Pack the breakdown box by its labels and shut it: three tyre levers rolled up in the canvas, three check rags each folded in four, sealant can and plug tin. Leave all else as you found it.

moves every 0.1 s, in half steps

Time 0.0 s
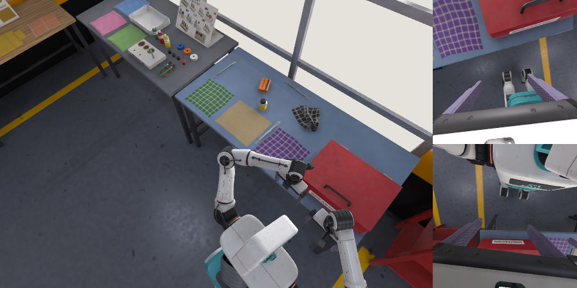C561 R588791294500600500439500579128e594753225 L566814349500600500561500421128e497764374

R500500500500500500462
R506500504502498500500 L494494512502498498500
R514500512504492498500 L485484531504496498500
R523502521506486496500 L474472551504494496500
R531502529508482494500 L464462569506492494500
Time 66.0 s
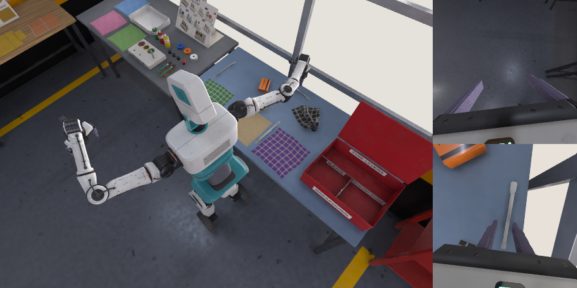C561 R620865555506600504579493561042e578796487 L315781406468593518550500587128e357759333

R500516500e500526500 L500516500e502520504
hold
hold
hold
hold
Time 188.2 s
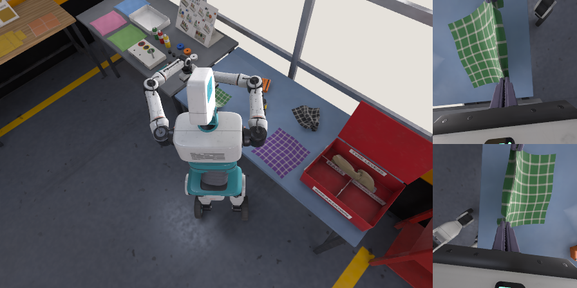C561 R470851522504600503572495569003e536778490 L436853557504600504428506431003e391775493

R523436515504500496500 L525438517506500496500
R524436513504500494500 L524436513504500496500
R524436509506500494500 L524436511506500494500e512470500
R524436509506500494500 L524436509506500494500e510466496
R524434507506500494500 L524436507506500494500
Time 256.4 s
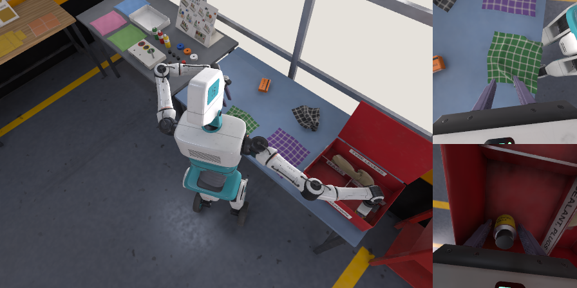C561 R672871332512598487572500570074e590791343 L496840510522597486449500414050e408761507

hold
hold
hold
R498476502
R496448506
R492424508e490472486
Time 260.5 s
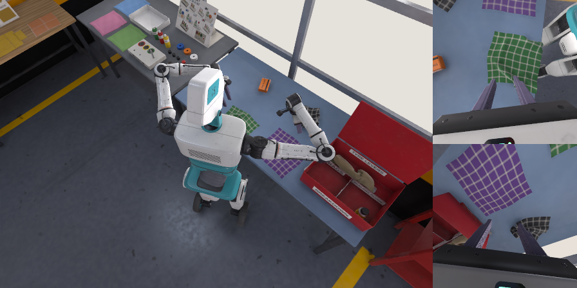C561 R600832454528596503495499600074e610787385 L496840510522597487449500414050e408761507

R451506594500466496500e506526606
R451504594500466496500e497510600
R451504594502466496500e491496592
R451506592502466496500e487482584
R453508594502468494500e485482579
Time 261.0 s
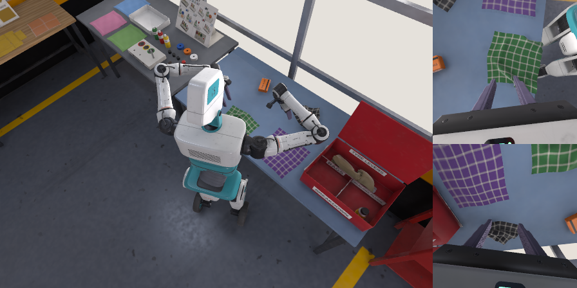C561 R585834482530595513461500592074e609789413 L496840510522597487449500414050e408761507

R457510595504468494500e480492573
R461518597506468496500
R467524597506470498500
R471530597506470498500
R473532599506470498500
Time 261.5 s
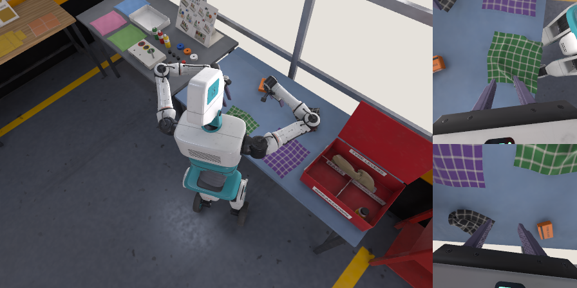C561 R576840509528593524436500577074e602790432 L496840510522597487449500414050e408761507

R473532599506472498500
R473532597506472498500
R473532597506472496500
R473532599508472496500
R473532599508470498500
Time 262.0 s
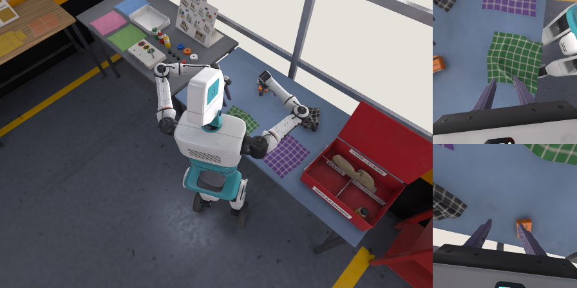C561 R568848536524591535418500557074e592793447 L496840510522597487449500414050e408761507

R473532597506470498500
R473530593506474498500
R475528585506476498500
R480524571506478498500
R486520557506484498500
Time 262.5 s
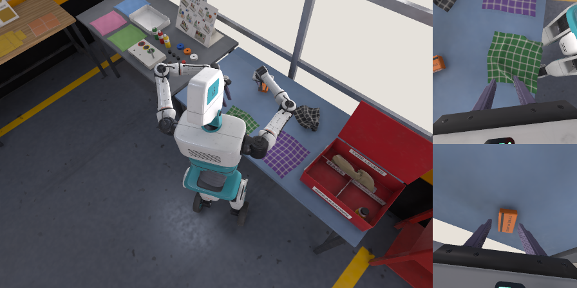C561 R561855559517589543407500536074e578796459 L496840510522597487449500414050e408761507

R493514536504490500500
R498506514
hold
hold
hold
hold
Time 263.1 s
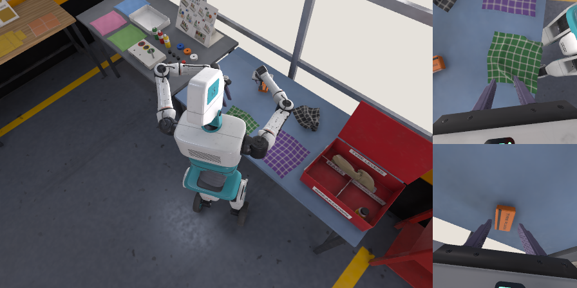C561 R561857562515588544406500533074e575796461 L496840510522597486449500414050e408761507

hold
R500502500
hold
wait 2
R504520512500500500510
R511542524
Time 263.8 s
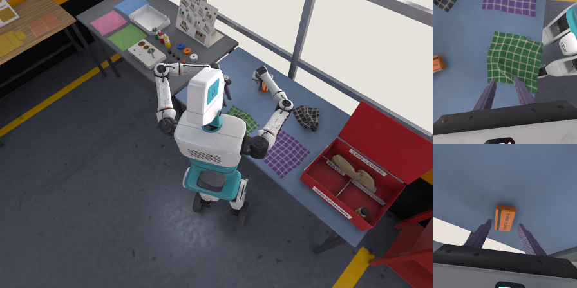C561 R561858563515588544406500533074e574797462 L496840510522597487449500414050e408761507

R513552530
R511550532
R511550530
R511544528
R509528518
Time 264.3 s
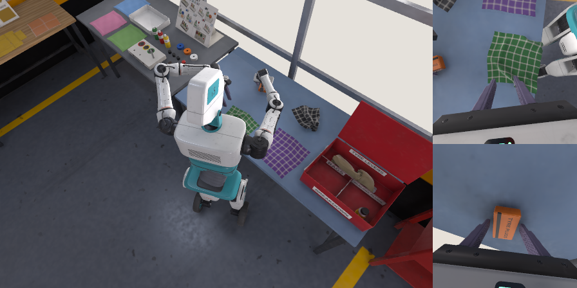C561 R564872571515589544406500533084e561802467 L496840510522597487449500414050e408761507

hold
hold
hold
hold
hold
R500500500500500500494
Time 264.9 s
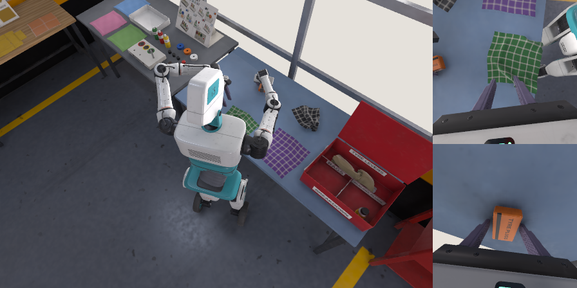C561 R565873572515588544406500533084e560803468 L496840510522597486449500414050e408761507

hold
hold
R500500500500500500494
hold
R500500500500500500494
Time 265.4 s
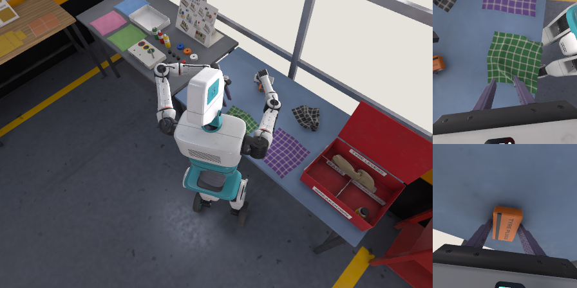C561 R565873572515588544406500533072e560803468 L496840510522597486449500414050e408761507

hold
R500500500500500500494
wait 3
R500500500500500500494
hold
hold
R500480488
R499456474
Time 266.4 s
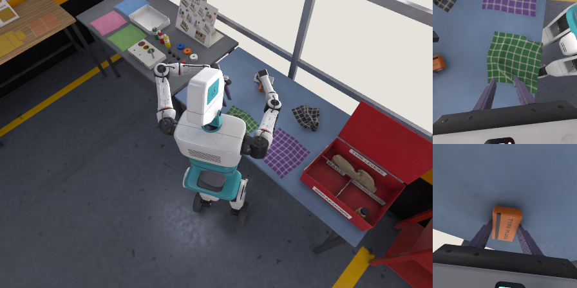C561 R565873571515588544406500533065e562802467 L496840510522597486449500414050e408761507

R501434458
R502424444500502500500
R510428430500506500500
R517442419498512500500
R527456411498516500500
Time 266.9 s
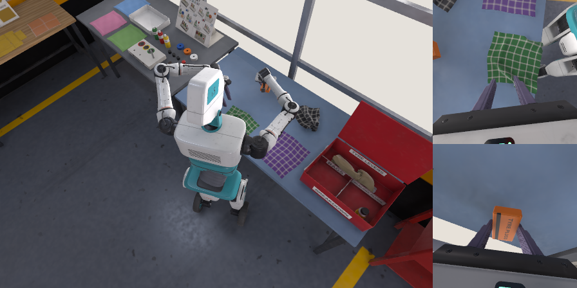C561 R566854555518588544407500538065e583795455 L496840510522597486449500414050e408761507

R531468407498518502500e560494444
R533472405498518502500
R533472405498520500500
R533472405498520500500
R533472405498520500500
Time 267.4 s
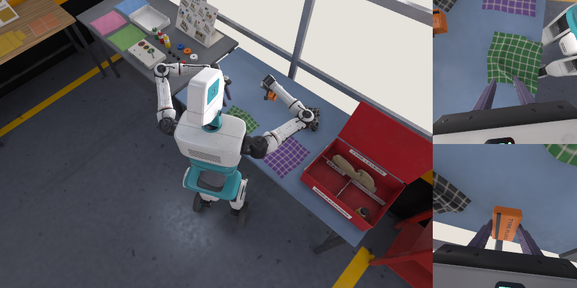C561 R575846529525588540415499553065e599793439 L496840510522597486449500414050e408761507

R533472405498520500500
R533472405498520500500
R533472405498520500500
R535474405498520500500
R539478403498522500500
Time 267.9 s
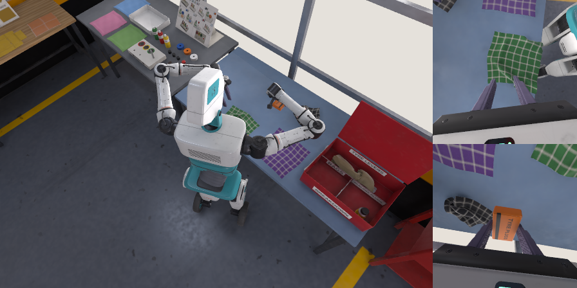C561 R584839503532588535426499568065e608790420 L496840510522597486449500414050e408761507

R543482405498524500500
R549488406498528500500
R553494408500530500500
R553496408500530500500
R555496408498528500500
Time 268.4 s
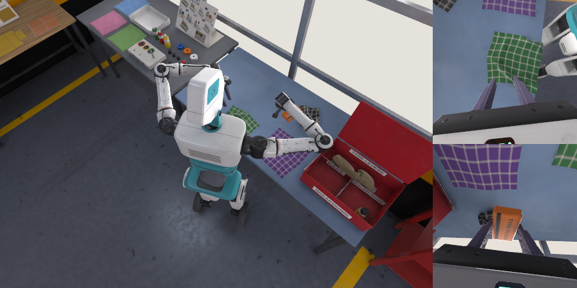C561 R595836480538588527444499583065e611787397 L496840510522597486449500414050e408761507

R555496408498528500500
R553496408498530500500
R553496410498530498500
R553496410498530500500
R551496410500528500500
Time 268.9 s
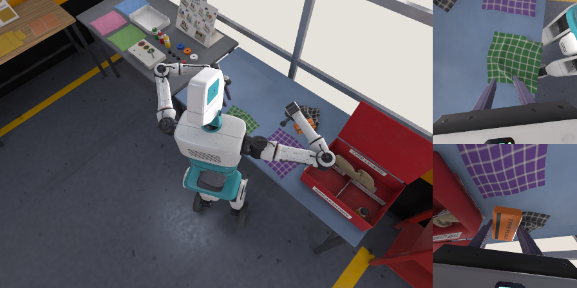C561 R610835455544588515468500595065e608784373 L496840510522597486449500414050e408761507

R551496410500528500500e467492417
R551496410498528500500e465498423
R553496410498530500500
R553498410500530498500
R553500410500528498500
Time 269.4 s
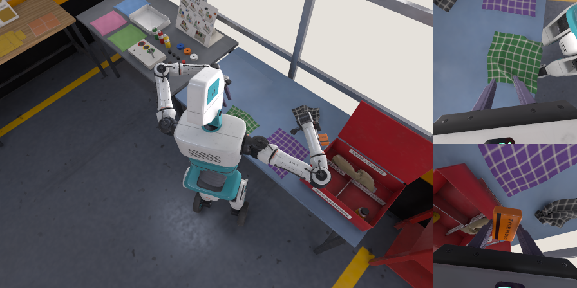C561 R626835427547588501498500600065e597782351 L496840510522597486449500414050e408761507

R555500412500528500500
R557502414498528500500
R559502414498526498500e467498467
R557502414500526498500e467500469
R557502414500528500500e473498475
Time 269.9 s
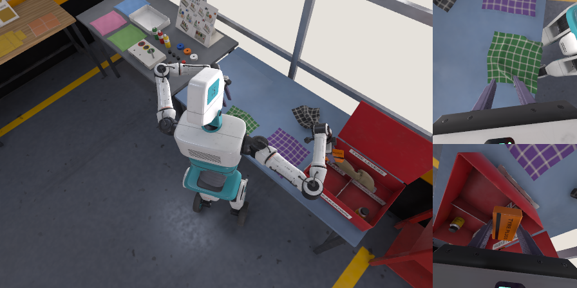C561 R640835405546588490521500598065e586781339 L496840510522597486449500414050e408761507

R557502416500528500500e479500481
R557504416500526498500e484500487
R555504416498526498500e490498492
R555508416498528498500e494502494
R555514416500528498500
